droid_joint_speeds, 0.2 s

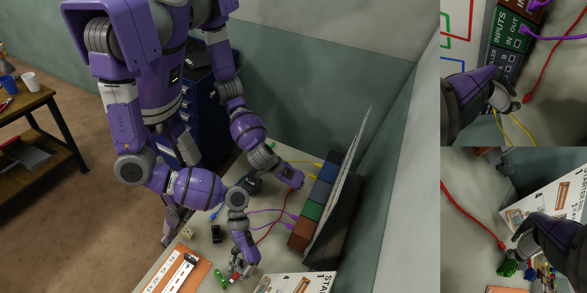R joints 29 19 -32 77 -28 -70 40, 457 -292 708, -12 -56 -82, 98 -20 0, 10, tips 15 29 124, 15 65 125, 7 44 74, -10 40 66. L joints 33 1 -41 69 -39 -69 36, 479 101 714, 4 57 -82, -100 8 0, 6, tips 15 -31 124, 15 -62 126, 7 -44 74, -10 -40 66. Torso joints 487. Base. Camera 562 -591 1526, -36 62 -70, 85 52 2

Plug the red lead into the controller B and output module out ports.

[0.00, 0.00, 0.00, 0.00, 0.00, 0.00, 0.00, 0.89, 0.000, 0.000, 0.000, 0.000, 0.000, 0.000, 0.000, 0.000, 0.000, 0.000, 0.000, 0.000, 0.04, -0.05, -0.01, -0.17, -0.05, 0.03, 0.10, 0.93, 0.000, 0.000, 0.000, 0.000, 0.000, 0.000, 0.000, 0.000, 0.000, 0.000, 0.000, 0.000, 0.000, 0.000, 0.000, 0.00]
